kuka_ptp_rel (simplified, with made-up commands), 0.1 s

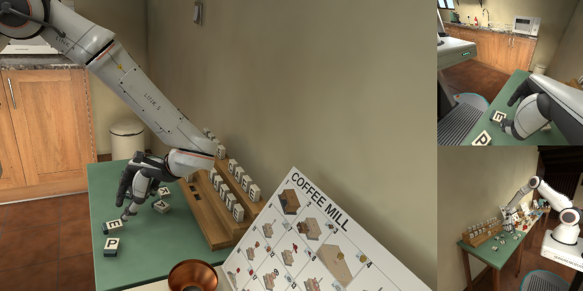R joints 15 47 90 -123 -99 95, 481 -29 63, -46 -2 -89, -11 99 3, 20, tips 21 37 176, 22 96 178, 8 62 105, -14 57 94, -30 56 84. Torso joints 518. Base. Camera 424 -747 620, 36 81 -46, 93 -36 8

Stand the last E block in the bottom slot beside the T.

PTP_REL {A1 0.15, A2 0.45, A3 0.09, A4 -0.10, A5 0.43, A6 -0.67}
